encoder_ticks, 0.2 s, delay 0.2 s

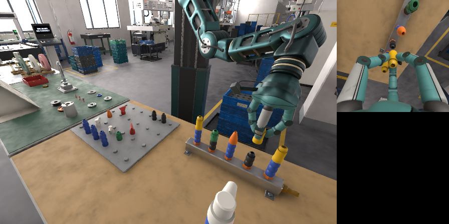R joints -57 35 72 -38 -94 -114, 413 389 176, 0 0 -100, -96 29 0, 16, tips 0 -16 152, 14 8 151, -14 8 152. Torso joints 842. Base. Camera 815 308 438, -76 -38 -52, -45 89 -1
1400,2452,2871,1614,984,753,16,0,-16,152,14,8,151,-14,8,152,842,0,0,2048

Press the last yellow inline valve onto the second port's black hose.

1401,2441,2828,1617,1031,788,12,0,9,137,-15,-9,129,15,-10,129,842,0,0,2048
